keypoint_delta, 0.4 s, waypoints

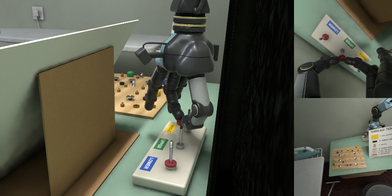R 77 236 525, -1 100 -1, -36 1 93, 13, tips 0 -22 158, 30 106 170, 0 14 160, -30 106 170. Camera 1077, 1 34 94, 100 -2 0

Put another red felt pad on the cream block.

R500506500496501511505501488t500502499i500500500m500497498r500500500
